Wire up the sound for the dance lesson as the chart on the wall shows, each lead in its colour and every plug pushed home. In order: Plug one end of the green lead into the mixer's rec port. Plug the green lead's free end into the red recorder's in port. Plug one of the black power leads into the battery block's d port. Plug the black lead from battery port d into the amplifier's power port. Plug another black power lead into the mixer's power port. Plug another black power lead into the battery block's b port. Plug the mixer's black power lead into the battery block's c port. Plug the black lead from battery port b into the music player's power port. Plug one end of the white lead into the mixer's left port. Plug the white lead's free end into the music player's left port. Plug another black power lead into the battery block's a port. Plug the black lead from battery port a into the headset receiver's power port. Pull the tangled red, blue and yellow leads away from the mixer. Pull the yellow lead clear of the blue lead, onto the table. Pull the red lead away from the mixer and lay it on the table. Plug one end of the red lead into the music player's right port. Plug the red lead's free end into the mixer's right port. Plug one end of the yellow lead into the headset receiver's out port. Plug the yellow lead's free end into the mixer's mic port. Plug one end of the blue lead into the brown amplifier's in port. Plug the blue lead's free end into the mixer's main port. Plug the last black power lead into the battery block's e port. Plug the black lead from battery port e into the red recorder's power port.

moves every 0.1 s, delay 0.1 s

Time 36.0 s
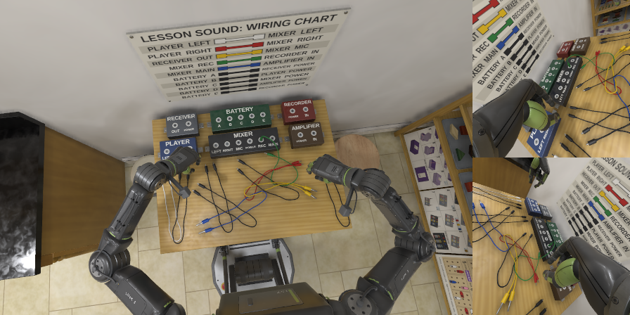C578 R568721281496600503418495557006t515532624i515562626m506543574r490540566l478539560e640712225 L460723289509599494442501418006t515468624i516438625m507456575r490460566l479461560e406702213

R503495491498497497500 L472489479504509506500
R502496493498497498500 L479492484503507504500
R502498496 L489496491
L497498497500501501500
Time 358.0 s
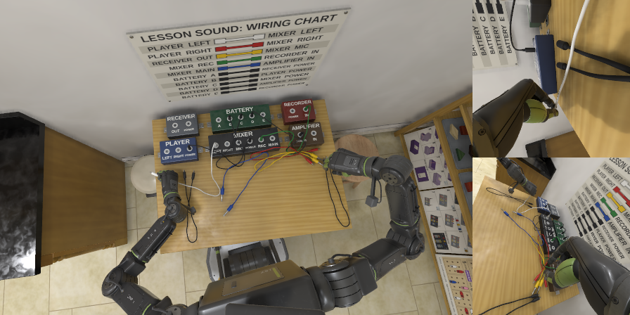C578 R581719286499600500409499542005t515532624i516561625m507544574r490540566l478539560e635717227 L417775288426561527468503405000t514460626i517446626m506455563r490457557l478458552e402733190

Lr500500501
hold
hold
hold
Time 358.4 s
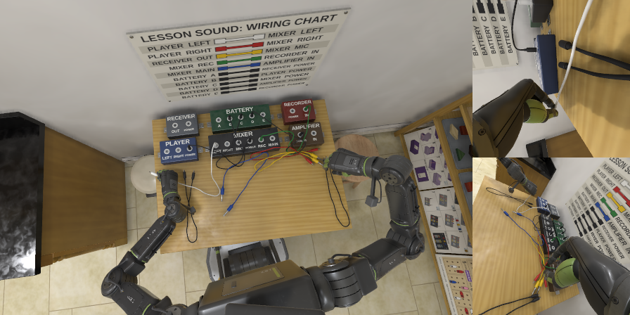C578 R581719286499600500409499542005t515532624i516561625m507544574r490540566l478539560e635717227 L417774288426561527468503405000t514460626i516446626m506455565r490458558l479459552e402733190

L499500499
L498500499
hold
hold
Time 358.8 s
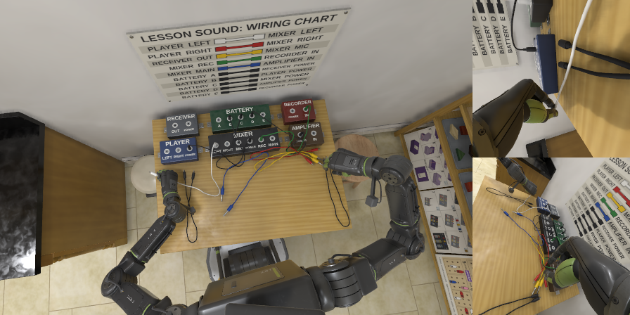C578 R581719286499600500409499542005t515532624i516561625m507544574r490540566l478539560e635717227 L417774288426561527468503405000t514460626i516446626m506455565r490458558l479459553e402733190

R499499499 L500498499
R494498500 L500496499
R489496502500500501500 L499493499
R485497504501500502500 L499490499
R481499505 L499488499
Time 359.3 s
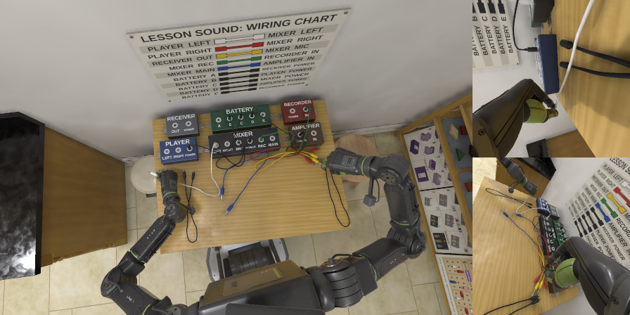C578 R579719286499600500409499542005t515532624i516561625m507544574r490540566l478539560e635715228 L417773288426561527468503405000t514460626i516446626m506455565r490458558l479459553e401732190

R477500506502500502500 L499484500
R474501508502500503500 L499479501500501501500
R470502510502500504500 L499472504501502502500e494489507
R466503511502501504500 L500467508501503503500e493487510
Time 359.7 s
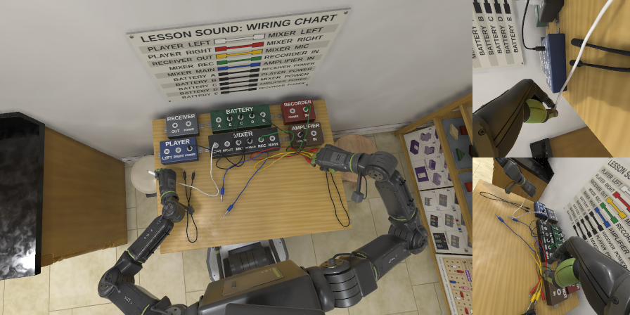C578 R570719289496600502409496542005t515532624i516561625m507544574r490540566l478539560e635712232 L417766289426561528467503405000t514460626i516446626m506455565r490458558l479459553e400730191

R463503511502501504500 L501464515502506506500
R463504511502500504500 L501465523503509508500
R462505512502500504500 L503471530504513510500
R461505512502500505500 L505481534505515512500t502487496i502513495
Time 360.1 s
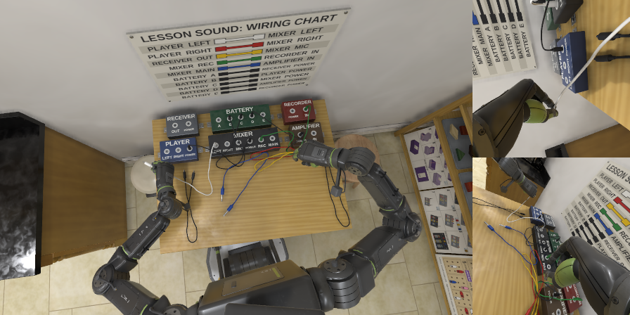C578 R555721295491600504410490543005t515532624i516561625m507544574r490540566l478539560e630713241 L417751296424554536459503409000t514460626i516446626m506455565r490458558l479459553e397725196

R462505512503501505500 L506491534506514512500t502486496i502515495r500500499
R463505511503501504500 L507498530506513510500t502484495i503516494m500500499l500499499
R463506510502500504500 L506502524506512508500t502483495i503518494r500499498
R463506511502500504500 L506503517504509506500t502481494i503519493m500500498
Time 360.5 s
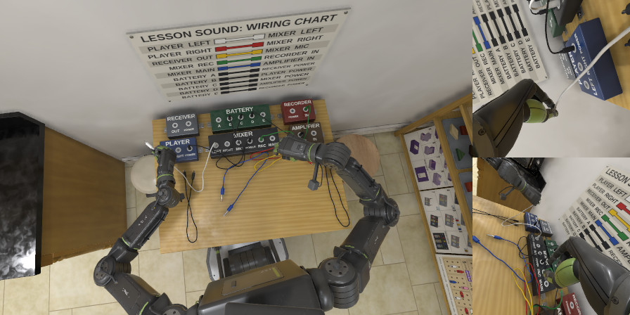C578 R538724301485599507411483543005t515532624i516561625m507544574r490540566l478539560e619720251 L419746311425537555441500419000t514460626i516446626m506455565r490458557l478459552e399724203

R463506511503501504500 L503498509499503500500t503480493i504521492l500500499
R464506511503501504500 L501492503495498493500t501485495i501516494
R464507511502500504500 L500490500491495488500t499486495i498514495
R464507511502500504500 L500490500488493484500t501488496i501512496m500500501
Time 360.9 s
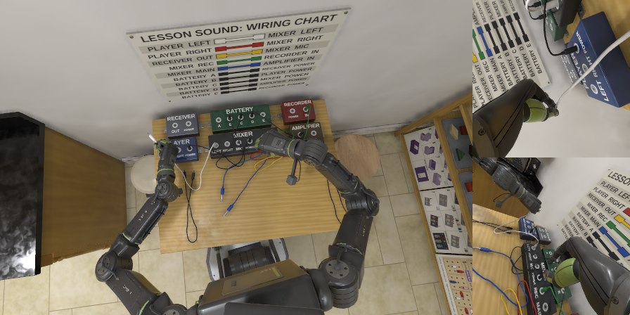C578 R522728306479597510413477543005t515532624i516561625m507544574r490540566l478539560e607726258 L421745317428537559437500423000t515460626i518447626m506455563r490457556l478458551e400723206

R464507511503501504500 L499490500486491480500t501487496r500500501l501500501e499481518
R464507511503501504500 L499491501484490477500t501485495i501514495e501481519
R464507511502500504500 L499492501483490475500t502483495i502515495r499500500
R465508511502500504500 L499493501484489473500t502482494i503517494m500500499
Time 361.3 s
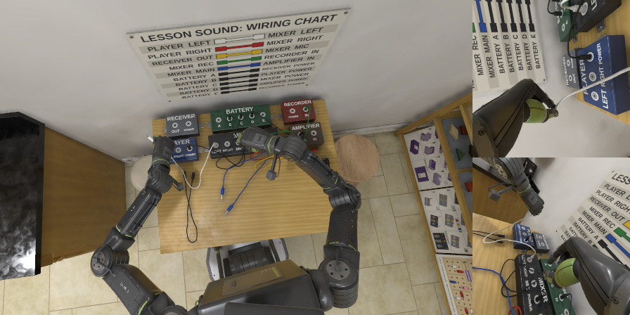C578 R506731312474596513414471543005t515532624i516561625m507544574r490540566l478539560e594730262 L421743317437567540447501415000t514460626i516447626m506455564r490457557l479458552e400716213

R465508512502501504500 L498494500485489471500t502481494i503518493l500500499
R464508511503501504500 L498496500486489470500t501486495i501514495r500500499
R464508511503501504500 L497497500487489470500t500488496i499511496m500500501
R465509511502501504500 L497499500489489470500r500500501l500500501
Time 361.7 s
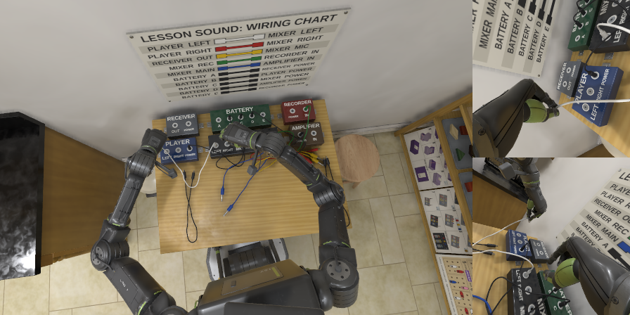C578 R490735318469594515416465542005t515532624i516561625m507544574r490540566l478539560e581732264 L421742316469594513462500408000t516460626i519447626m506455563r490457556l478458551e401712218

R466509511502501503500 L497501500490489470500m500500502
R466510511502500503500 L497503499491488469500
R467510510503500504500 L497505499493489470500r500501501
R469510510503501504500 L497507499495490472500
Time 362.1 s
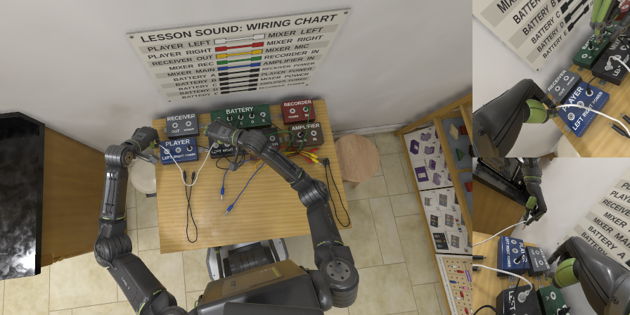C578 R474740324464592517418460542005t515532624i516561625m507544574r490540566l478539560e568733265 L421743316514599497478500402000t514461626i516448626m506455565r490457557l478458552e403712221

R473510509502501504500 L498509498496491476500
R476509507 L499510498497492480500l501501501
R480509506501501502500 L500511498498494484500
R485508505502501502500 L501511498499496488500
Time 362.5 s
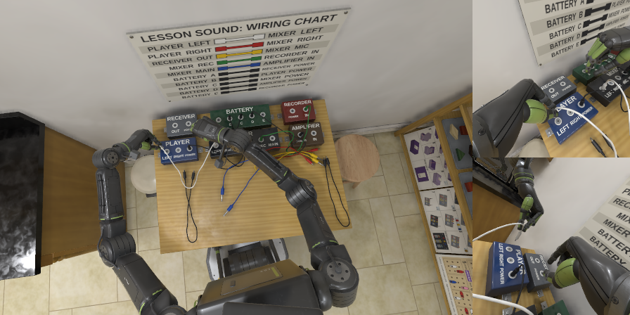C578 R460745328460590520420456541005t515532624i516561625m507544574r490540566l478539560e557732265 L421746316550586495491499400000t514461626i516448626m506455565r490458558l478459552e405717220

R490509504501500502500 L501511498500497493500
R493508502501500502500 L501511499500498497500
R497504501 L501506499
R500501499
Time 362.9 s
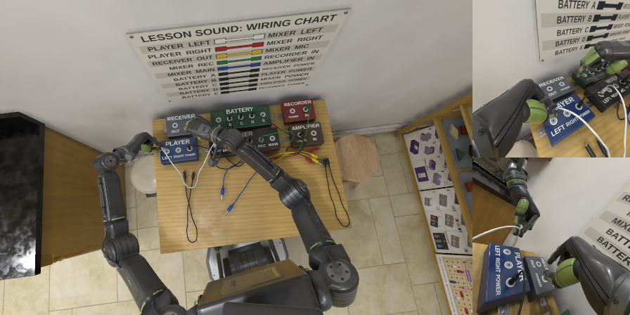C578 R454749330458588521422453541005t515532624i516561625m507544574r490540566l478539560e552732265 L421752316561579497496500400000t514461626i516448626m506455565r490458558l478459553e407720219

L502498499500500500500
hold
hold
hold
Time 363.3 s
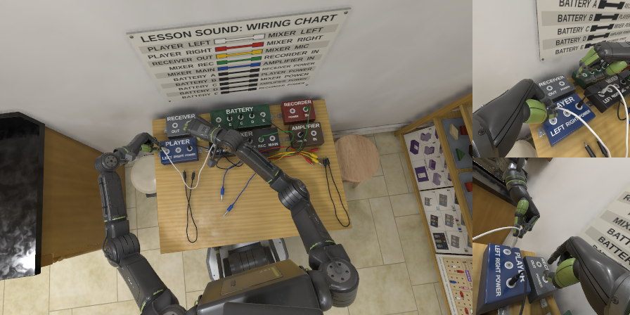C578 R454749330458588522422453541005t515532624i516561625m507544574r490540566l478539560e551732264 L421752316562579497496499400000t514461626i516448626m506455565r490458558l478459553e407720220

R502498499 L502498499
L503497499
hold
R502499499
hold
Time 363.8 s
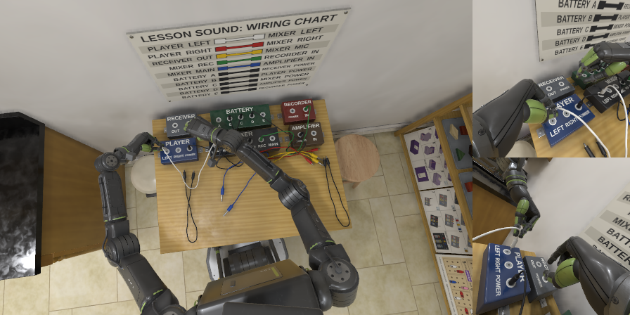C578 R454749330458588522422453541005t515532624i516561625m507544574r490540566l478539560e552732264 L422752316561579497496499400000t514461626i516448626m506455565r490458558l478459553e407720220

hold
R500498492500505500500 L500500498
R498498483500511500500 L500501498
R495498474500516500500 L500501497
R494498469500520500500e481525468 L500500497
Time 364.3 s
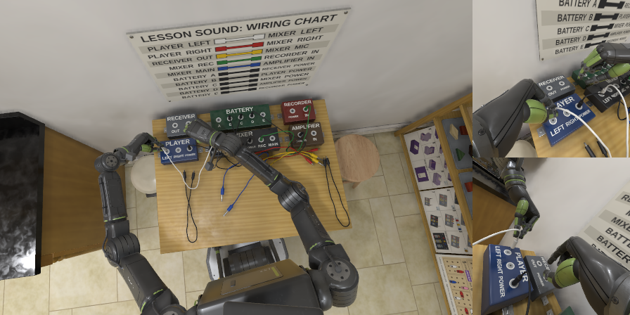C578 R454749327460588525425453547005t515532624i516561625m507544574r490540566l478539560e551736261 L421752316561579497496499400000t514461626i516448626m506455565r490458558l478459553e407721219

R494498468500522500500e481520469 L500500498
R495498469500522500500e482513476 L500500499
R495498474500519500500e485506484 L501500499
R497498480500514500500e488501492 L501500499
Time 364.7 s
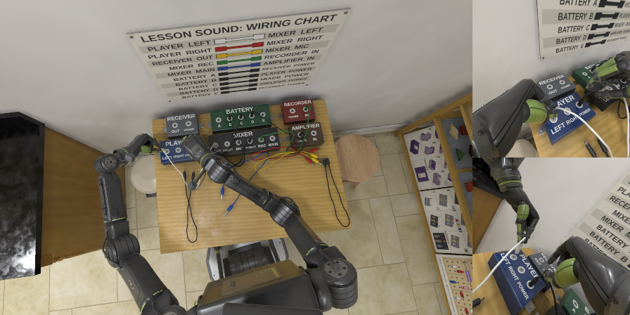C578 R451749314469588536443453567005t515532624i516561625m507544574r490540566l478539560e544745248 L421753315562579497496499400000t514461626i516448626m506455565r490458558l478459553e407721219

R499498489500507500500e493499497
R500500496e496499500 L501499499
hold
hold
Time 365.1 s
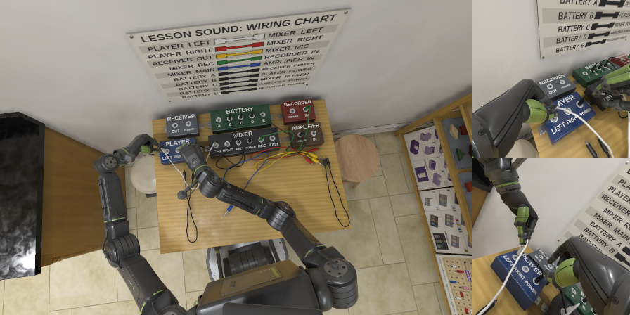C578 R450749310474588540453452574005t515532624i516561625m507544574r490540566l478539560e542745246 L421754315561579497496499400000t514461626i516448626m506455565r490458558l478459553e407721219

R501498499500500500500 L501500499
L501502499
L501502499
L501501499
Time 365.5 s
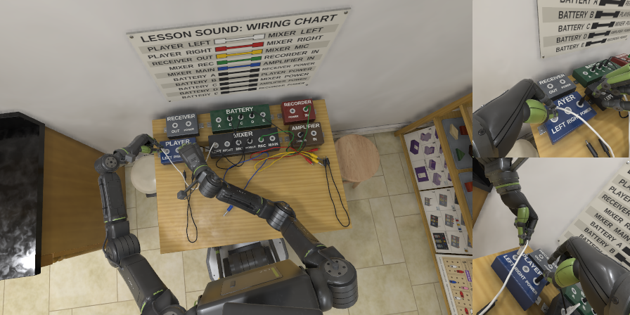C578 R450749309474588540453453574005t515532624i516561625m507544574r490540566l478539560e541745246 L420754315561579497496499400000t514461626i516448626m506455565r490458558l478459553e407721219

L501502500
L502503500
L502502500
L502502500
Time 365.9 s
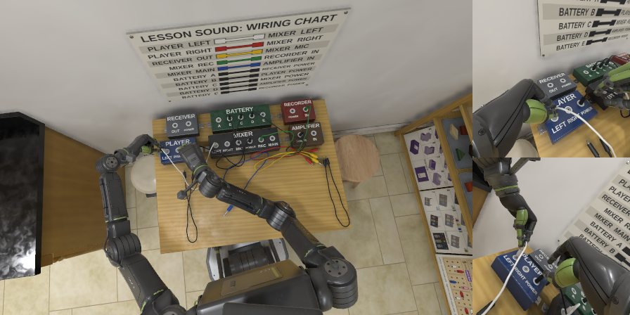C578 R450749309474588540453453574005t515532624i516561625m507544574r490540566l478539560e541745246 L421756315562579497496499400000t514461626i516448626m506455565r490458558l478459553e408722220

hold
Lt502486496i502511496
Lt502484495i502513495r500499499l500499499
Lt502483495i503514495m500500499
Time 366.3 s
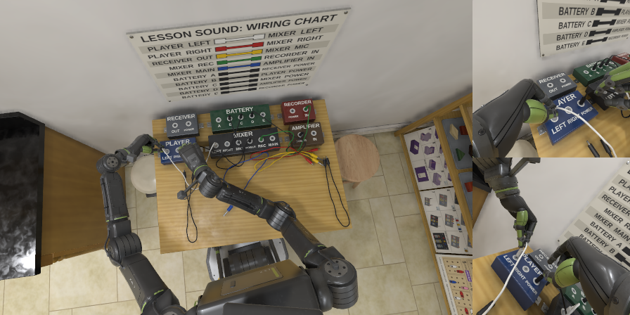C578 R450749309474588540453453574005t515532624i516561625m507544574r490540566l478539560e541745246 L421756316562579497496500400000t514461626i516448626m506455565r490458558l478459553e408722220

Lt502481494i503516494r500499498l500499499
L502503499t502479493i503518493m500500498l500500499
L502505499t500481494i500517494
L502507499t500483495i500515495
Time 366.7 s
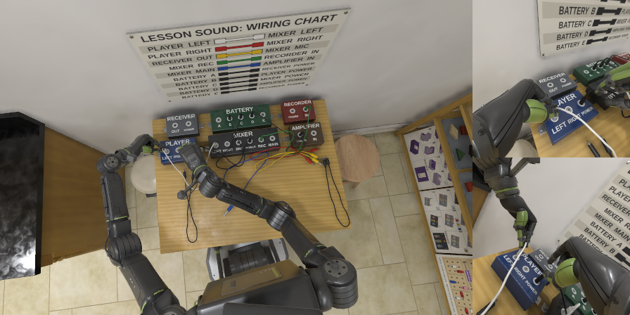C578 R450749309474588540453453574005t515532624i516561625m507544574r490540566l478539560e541745246 L421757316562579497496500400000t516461626i519448626m506455564r490457556l478458552e409722220

L502508499t500487496i500512496m500500501r500500501l501500501
L502508500m500500503r500501502l501501502
L501510499m500501504r500501503
L501512498l501501502
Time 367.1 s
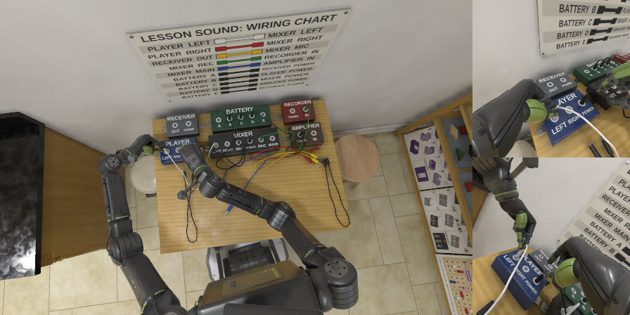C578 R450749309474588540453453574005t515532624i516561625m507544574r490540566l478539560e541745246 L421758316562579498496500400000t515460626i517447626m506455564r490458557l478459552e410722221

L501514497
L502515497m500500501r500500501
L502517497l500500501
L502514498m500500501
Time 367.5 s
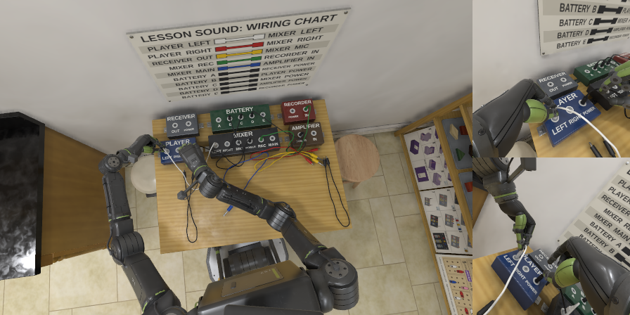C578 R450749309474588540453452574005t515532624i516561625m507544574r490540566l478539560e541745246 L421760316562578498496501400000t515461626i518447626m506456567r490458560l479460554e410722221

L502513497
hold
hold
R509492499499499499500e509497509 L502507497
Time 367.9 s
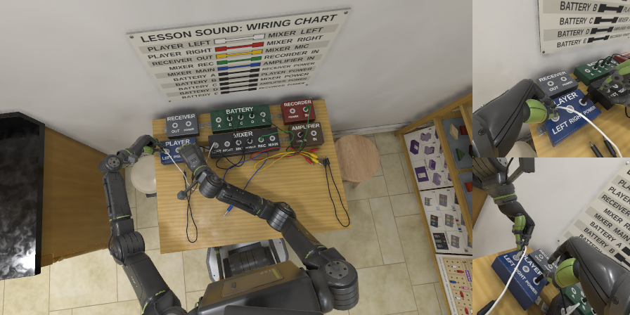C578 R450749309474588540453452574005t515532624i516561625m507544574r490540566l478539560e541745246 L421760316562578498496501400000t515461626i518447626m506456568r490458560l479460555e411722222

R520484497498498499500e520495517 L502502497
R533481496497496498500e531496519 L503501498t501492498i500506498m500500502r500501501l500500501
R544482493496495497500e543493523 L503499498t500503499i499495500m500500504r500500502l501501503
R555481490496493497500e556488526 L502499497t500510498i497488499m500500506r500500502l501502503
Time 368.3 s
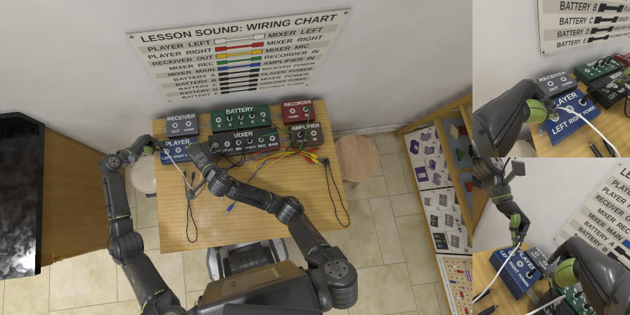C578 R460743308475590536448456574005t515532624i516561625m507544574r490540566l478539560e549744251 L421759316562579497496500400000t515461626i517447626m506456569r490459561l478460555e410722221

R563481489495492496500e560488519 L501499497t500510498i497486499r500500502l501501503
R566482488494492496500e559488510 L498493499t500509499i498488498r500500502l500500502
R566483488494492495500 L495488499t500504500i499495500r500500502
R567485488494491495500 L491485499t500501500i500499500r500500502
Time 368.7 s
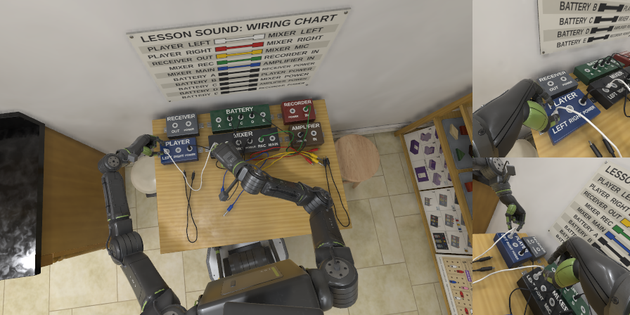C578 R487736303476593527438464570005t515532624i516561625m507544574r490540566l478539560e574740259 L420758316561579497496499400012t515472624i515434625m506456574r490459564l479461559e409722221

R566486488494491495500 L490483499t500496500i500504500r500501502l500500501
R567486489495492495500 L494478497500502500500i500502500
R567486489495492494500 L500475493500504501500t501492498i501506498m500500498r500501499l500500499
R567487489495491494500 L505472486501507503500t500498500i500501500m499500500r500501500l501500500
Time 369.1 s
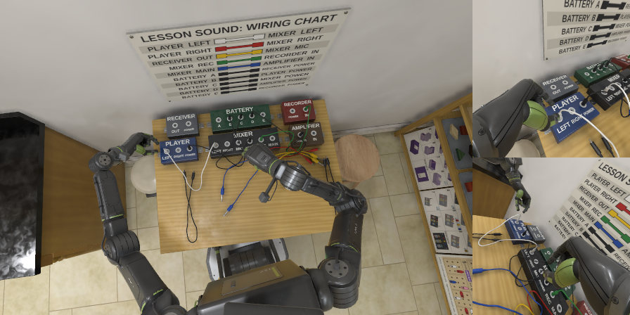C578 R516730298481597517428475564005t515532624i516561625m507544574r490540566l478539560e601731257 L417751315561579496494499400008t515469624i515436625m506456574r490459566l479461560e408718221

R566488488495491495500 L507468479501510505500t501495499i501506499m500500499r500500499l500499499e486491490
R567488488495492494500 L509465472501514506500t500501501i500498501m500500501r500500501l500500501e485489489
R565488488496493494500 L511464468501517506500t500494499i500505499m500500499r500500499l500500499e487488491
R558489490497493495500e539456461 L510469470501516505500t499503501i499498501m500500501r500500501l500500501
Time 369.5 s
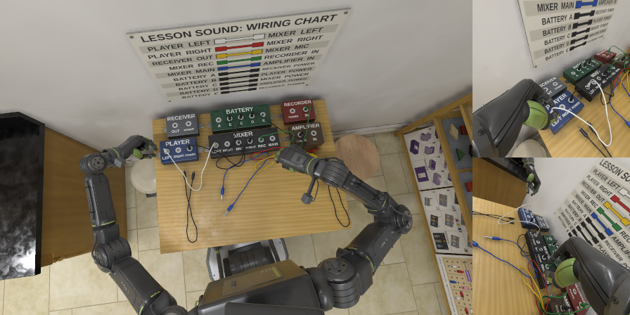C578 R544725292488599508418486556005t515532624i516561625m507544574r490540566l478539560e627715244 L420737305553584487477500403002t516465624i516439625m506456574r490460565l479461559e402715217

R548491492497494496500e522477469 L508475474501514504500
R544493493497495496500e509501476 L507478476502513504500
R546493492497495495500e502515481 L508478476502513504500t500502500i500499500
R548492491497494495500 L509478474502514504500
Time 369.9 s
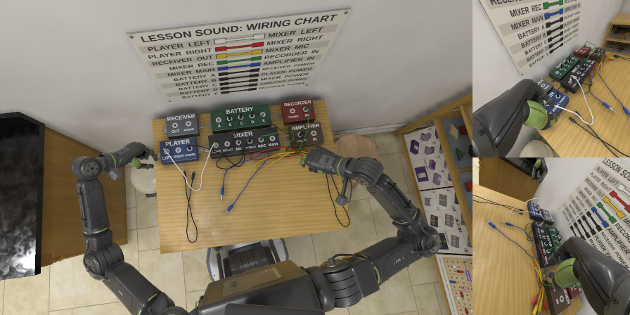C578 R565721288494600504413493548005t515532624i516561625m507544574r490540566l478539560e639705230 L423726294543588480458500409005t515467625i515438625m506456574r490460566l478461560e398711213

R543493491497495496500 L508480476502512504500
R533495493498496496500 L506484481502509503500
R519497496 L503492489501505501500
L500497496500502500500
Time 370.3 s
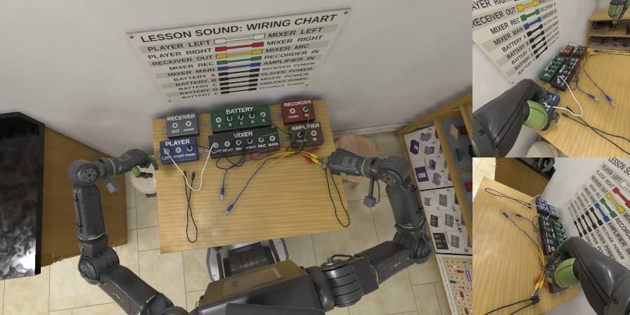C578 R581719285499600501409499542005t515532624i516561625m507544574r490540566l478539560e638712225 L426719285535591477444500417006t515468624i516438625m506456574r490460566l478461560e395709210

hold
hold
hold
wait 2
R499499498 L499500499
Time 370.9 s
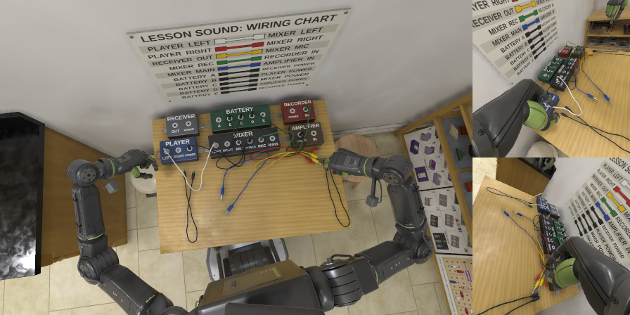C578 R582719285499600500409500542005t515532624i516561625m507544574r490540566l478539560e638712224 L426719285535591476443500418006t515468624i516438625m506456574r490460566l478461560e395709210

hold
hold
hold
L503503495502504502500t500501500i499499500
L507508491504508504500
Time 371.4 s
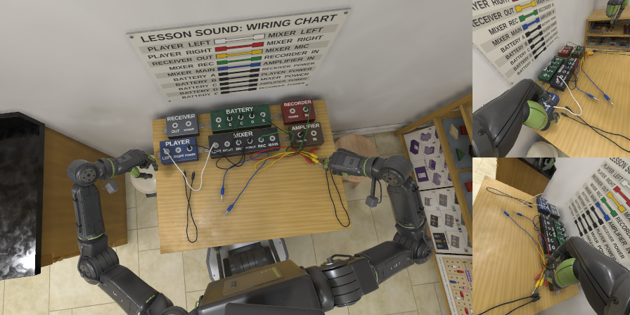C578 R581719285500600500409500542005t515532624i516561625m507544574r490540566l478539560e638712224 L426719285535591476443500418006t515468624i516438625m506456574r490460566l478461560e395709210

L511513488505512507500i500499500
L513518485507515508500
L516523482510519509500
L517526480512521509500
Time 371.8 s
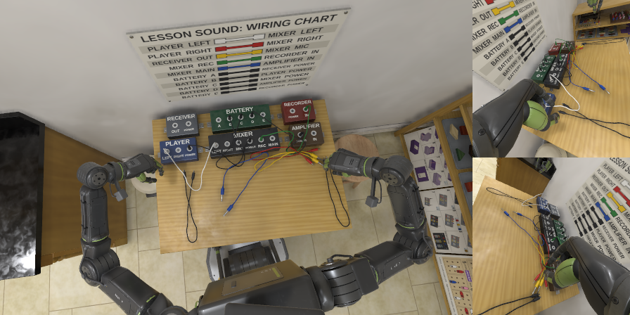C578 R581719285499600500409500542005t515532624i516561625m507544574r490540566l478539560e638712224 L430725280522595478430500428007t515469624i515438625m506456574r490460566l478461560e395711208

L518528479512522508500
L518530478513522508500
L518531479514522506500
L517532479514521505500
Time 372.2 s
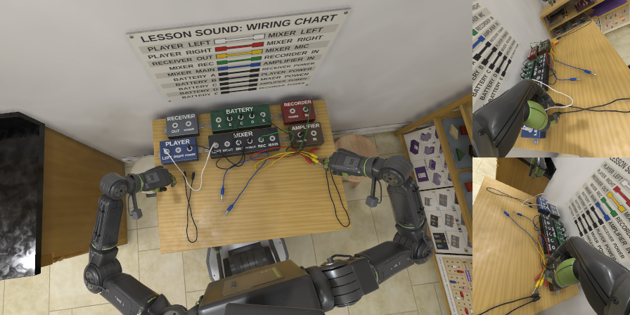C578 R582719285499600500409499542005t515532624i516561625m507544574r490540566l478539560e638712224 L437738273503600493411500455007t515469624i516438625m506456574r490460566l478461560e394717201

L516534479514521504500
L514535480514519503500
L512534483512517501500
L509530487509513500500
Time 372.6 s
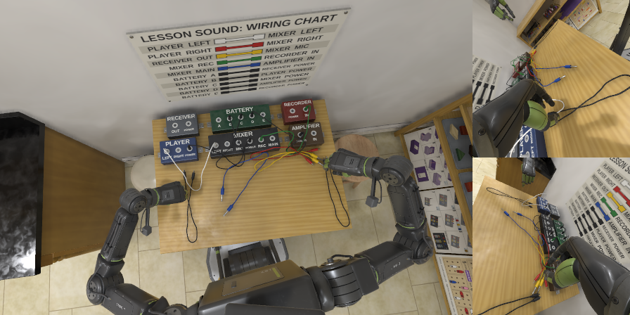C578 R582719285499600500409499542005t515532624i516561625m507544574r490540566l478539560e638712224 L444753265497599514401499484007t515469624i516438625m506456574r490460566l478461560e395723190

L506526491506509500500
L504522493504506500500
L502516496
L501512497501501500500
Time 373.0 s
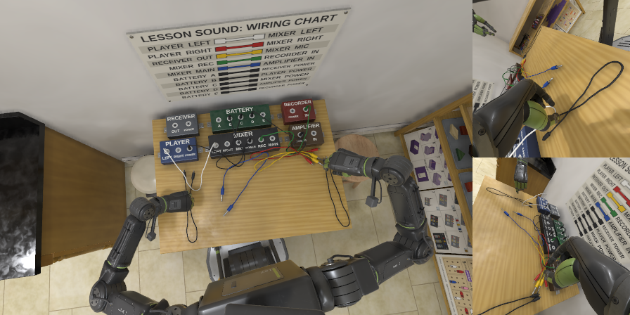C578 R582719285499600500409499542005t515532624i516561625m507544574r490540566l478539560e638712224 L447766261499597525400500499007t515469624i516438625m506456574r490460566l478461560e396727184

L500507498501501500500
hold
L500499499
hold
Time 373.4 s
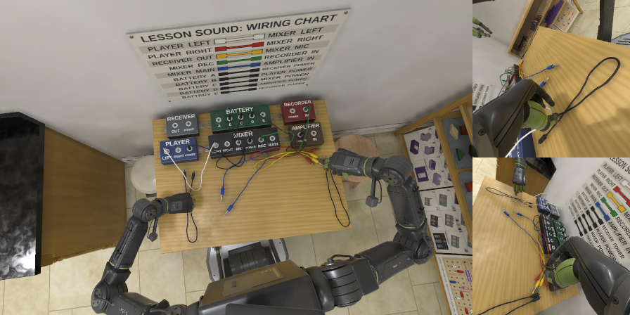C578 R582719285499600500409499542005t515532624i516561625m507544574r490540566l478539560e638712224 L448769261500597526400500501007t515469624i516438625m506456574r490460566l478461560e396728183

hold
L499504499
L499509499
L499513499
L500515499
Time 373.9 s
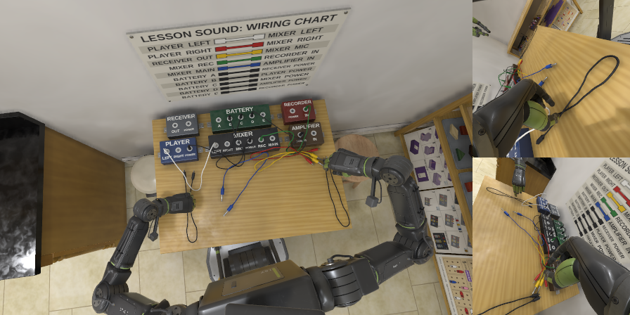C578 R582719285499600500409499542005t515532624i516561625m507544574r490540566l478539560e638712224 L447772261500597526400500501007t515469624i516438625m506456574r490460566l478461560e397728183

L500514499
L500510499
L500508499
L500506499
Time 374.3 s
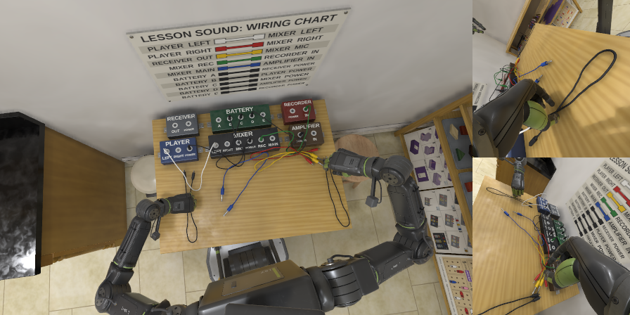C578 R582719285499600500409499542005t515532624i516561625m507544574r490540566l478539560e638712224 L448778261500597526400500501007t515469624i516438625m506456574r490460566l478461560e398730182

L499504499
L499503499
hold
hold
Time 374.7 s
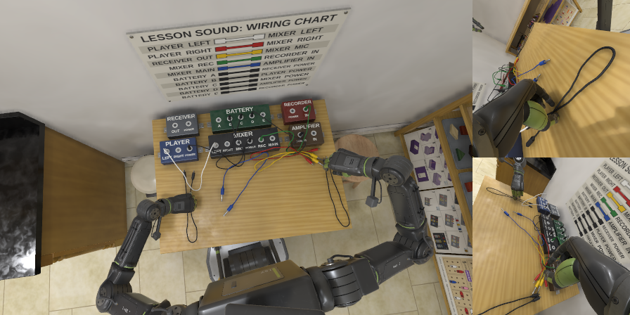C578 R582719285499600500409499542005t515532624i516561625m507544574r490540566l478539560e638712224 L447780261500597526400500501007t515469624i516438625m506456574r490460566l478461560e399731182

L500502499
L500503499t500495500i500503500
hold
L499503499i500503501
Lt501495500i501504500
Lt501496500i501505500
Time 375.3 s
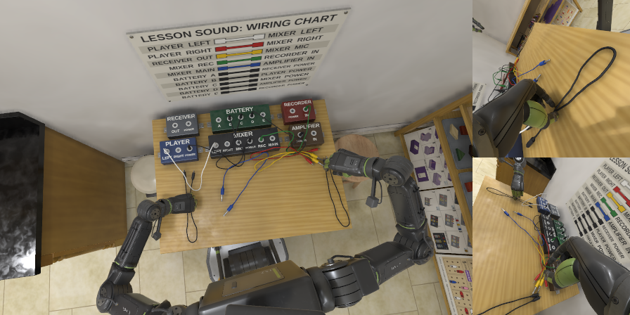C578 R582719285499600500409499542005t515532624i516561625m507544574r490540566l478539560e638712224 L448780261500597526400500501001t514465624i516440625m506456574r490460566l478461560e399731182

Lt501496500i501506500
Lt500495500
Li501507499
Lt500494500i501508498
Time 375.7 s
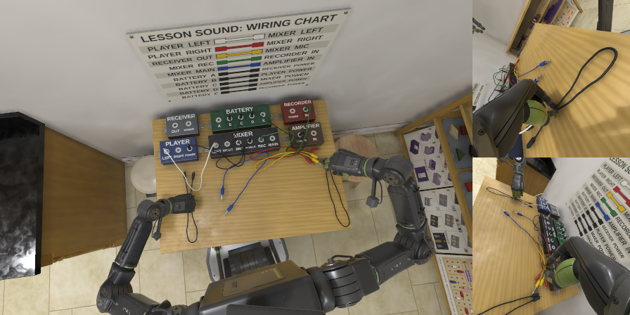C578 R582719285499600500409499542005t515532624i516561625m507544574r490540566l478539560e638712224 L448779261501597526400500501000t515460625i516443627m506456574r490460566l478461560e399731182

Lt500494500i501509498
Lt500494499
Lt500497498i501506498
Lt501491497i502513496m500500499r500500499l501500499
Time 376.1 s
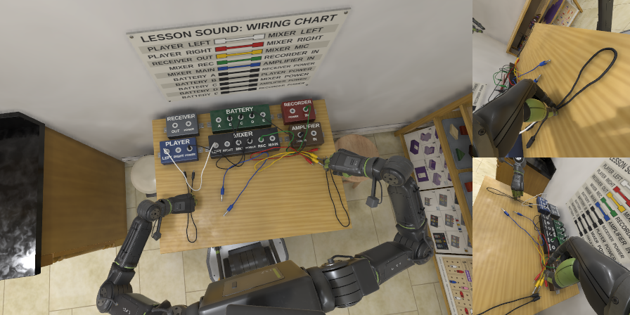C578 R582719285499600500409499542005t515532624i516561625m507544574r490540566l478539560e638712224 L448779261500597526400500501000t515457626i516443627m506456574r490460566l478461560e399731182

Lt501487496i503516495m500500497r500500497l501500497
hold
Lm500500497r500500497l501500497
Lm500500497r500500497l501500497
